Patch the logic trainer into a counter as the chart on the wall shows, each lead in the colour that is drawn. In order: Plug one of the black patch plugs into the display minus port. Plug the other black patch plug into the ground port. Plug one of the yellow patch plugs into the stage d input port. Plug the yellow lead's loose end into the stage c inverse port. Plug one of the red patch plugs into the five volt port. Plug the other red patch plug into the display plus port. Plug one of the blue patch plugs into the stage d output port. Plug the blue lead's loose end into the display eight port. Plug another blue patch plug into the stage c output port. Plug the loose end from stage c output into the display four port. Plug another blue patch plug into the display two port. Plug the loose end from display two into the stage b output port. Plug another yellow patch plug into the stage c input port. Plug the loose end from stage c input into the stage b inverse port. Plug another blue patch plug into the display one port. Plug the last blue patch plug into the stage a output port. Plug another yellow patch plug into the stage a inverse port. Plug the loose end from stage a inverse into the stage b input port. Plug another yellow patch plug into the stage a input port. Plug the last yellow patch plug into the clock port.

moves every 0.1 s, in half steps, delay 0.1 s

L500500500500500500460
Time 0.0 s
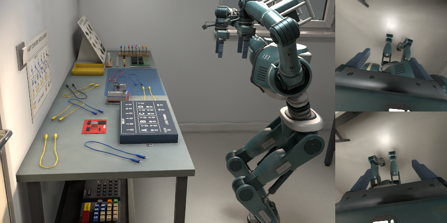C521 R570598716499600500502500600110e599555785 L585580641500600501502499600110e605543571

L497506491500498500460
L489514476499494502460
L477528448498486503460
L462544420498478506460e519550443
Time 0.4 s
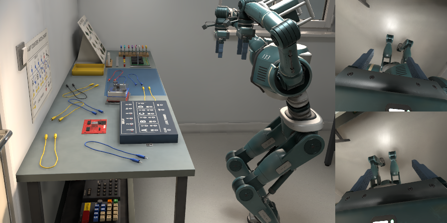C521 R570598716499600500502500600110e599555785 L582583636499600500497500600083e606547567

L451554400500474507460e526566431
L448554391499472509460e531576432
L447554388497472508461e529582438
L448554386497472508500e533580447
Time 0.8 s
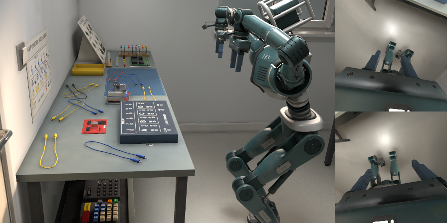C521 R570598716499600500502500600110e599555785 L572595614493600499478500598047e611562553

L447554385497472508500e533578454
L445554384496472509500e532574463
L445554384496474509500e530568472
L447554385496474507500
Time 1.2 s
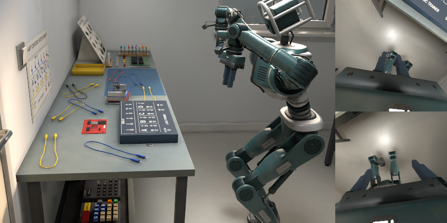C521 R570598716499600500502500600110e599555785 L559607588488599495457499590026e618578545

L452548396496476507500
L457542409496480507500
L468532433497484505500
L478520457498490503500
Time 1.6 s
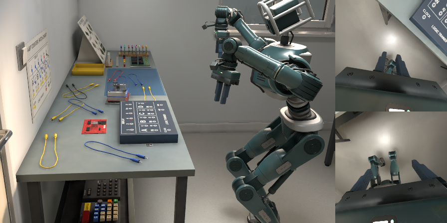C521 R570598716499600500502500600110e599555785 L552615572486599492446499584026e622586542

L488508478
L495502489497498501500
hold
hold
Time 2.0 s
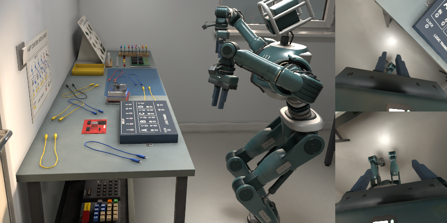C521 R570598716499600500502500600110e599555785 L551616569486599490444500583026e622587542

hold
R500496500 L500496500
R500486500e500484500 L500486500e503482499
R500470500e500468500 L500470500e503466499
R500456500e500456500 L499454502e500456500
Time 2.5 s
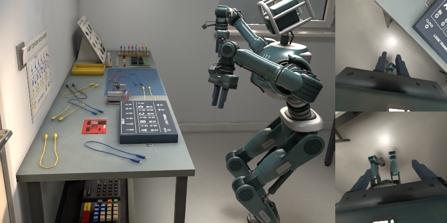C521 R570595716499600500502500600110e599552785 L551614569486599490444500583026e622583542

R500446500e501454498 L499446502e497454501
R500446500e501454498 L500446500e499454502
R500454500e500458500 L500454500e502456501
R500458500e500460500 L500460500e503458499
